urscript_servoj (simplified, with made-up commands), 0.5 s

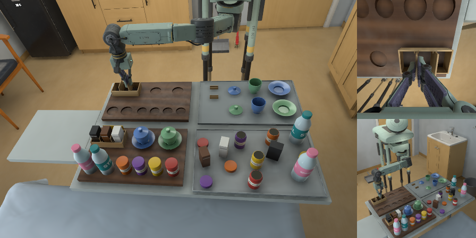R joints 11 111 95 70 69 93 -86, 639 -449 83, 0 0 -100, 8 -100 0, 3. Torso joints 553. Base. Camera 1445 16 804, -63 -19 -76, -18 98 -10
servoj([0.1962, 1.9404, 1.6580, 1.2236, 1.1973, 1.6208, -1.4931])
rq_move(249)
set_torso([0.553])
set_base([0.000, 0.000, 0.0000])

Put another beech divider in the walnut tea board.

servoj([0.1910, 1.9270, 1.6650, 1.2368, 1.2054, 1.6042, -1.4975])
rq_move(255)
set_base([0.000, 0.000, 0.0001])
